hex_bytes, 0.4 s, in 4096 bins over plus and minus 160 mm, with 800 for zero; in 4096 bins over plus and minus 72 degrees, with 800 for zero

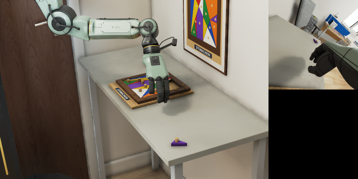R 56 764 1528, -1 100 -1, 12 -1 -99, 22, tips 20 35 148, 31 77 150, 8 77 149, -14 48 79. Base. Camera 834, -3 43 90, 100 6 0

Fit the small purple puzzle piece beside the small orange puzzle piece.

7DFD4C81F8158096D2CE7800800800800800800800800800800800800800800800
